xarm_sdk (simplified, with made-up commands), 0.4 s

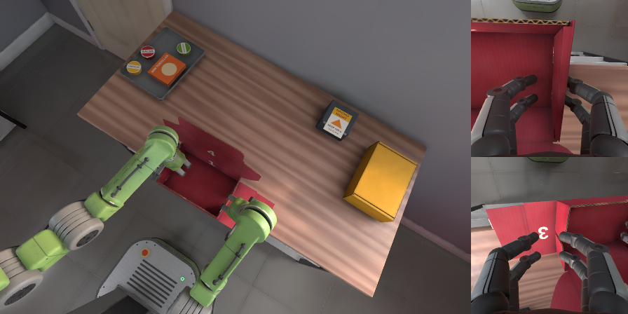R 535 -175 101, 13 21 -97, -2 98 21, 31, tips 19 -24 146, 18 23 146, -18 24 146, -18 -23 146. L 555 102 45, 3 4 -100, -3 100 4, 38, tips 18 27 146, 18 -27 146, -18 -27 146, -18 27 147. Base. Camera 422 -170 947, 29 11 -95, 53 -84 7
right.set_servo_cartesian([534.5, -174.5, 101.5, 168.0, 7.5, 179.3])
right.set_gripper_position(209)
right.move_thumb(18.5, -23.9, 146.5)
right.move_index(18.4, 23.2, 146.2)
right.move_middle(-18.4, 23.5, 146.2)
right.move_ring(-18.4, -23.3, 146.4)
left.set_servo_cartesian([554.6, 101.7, 45.0, 177.7, 1.7, -178.4])
left.set_gripper_position(257)
left.move_thumb(18.5, 26.9, 146.4)
left.move_index(18.4, -27.3, 146.5)
left.move_middle(-18.4, -27.4, 146.4)
left.move_ring(-18.4, 27.4, 146.7)
base.move(0.0, 0.0, 0.0)

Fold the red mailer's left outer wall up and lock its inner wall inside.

right.set_servo_cartesian([507.7, -263.9, 83.5, 151.0, 6.8, 177.3])
right.set_gripper_position(227)
right.move_thumb(18.5, -24.8, 146.4)
right.move_index(18.4, 24.9, 146.1)
right.move_middle(-18.4, 24.4, 146.1)
right.move_ring(-18.4, -24.9, 146.3)
left.set_servo_cartesian([555.0, 100.7, 11.7, 177.8, 1.9, -178.4])
left.set_gripper_position(262)
left.move_thumb(18.5, 27.0, 146.5)
left.move_index(18.4, -27.9, 147.3)
left.move_middle(-18.4, -28.1, 147.0)
left.move_ring(-18.4, 27.7, 146.8)
base.move(-0.2, 0.0, 0.0)
